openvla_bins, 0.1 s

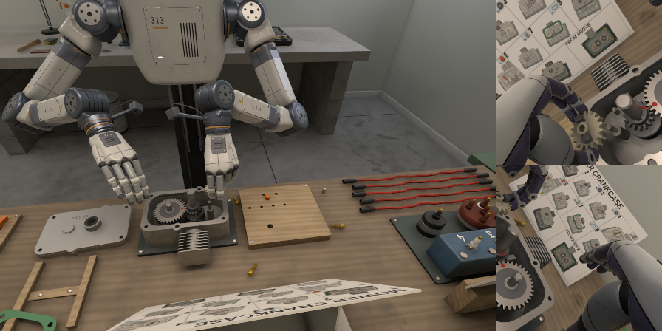R -268 54 610, 11 93 35, 69 19 -70, 96, tips 15 -12 123, 21 106 124, 4 106 125, -13 107 122, -28 104 102. L -82 55 665, -2 77 64, -15 -63 76, 41, tips 15 -16 124, 24 -73 125, 6 -72 125, -10 -43 56, -22 -42 51. Base. Camera 604, 3 -77 -63

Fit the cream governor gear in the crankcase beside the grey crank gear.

128 128 128 128 128 128 255 128 128 128 128 128 128 128 128 128 128 128 128 128 128 128 126 135 133 128 128 128 71 128 128 128 128 128 128 128 128 128 128 128 128 128 128 128 128 128 128
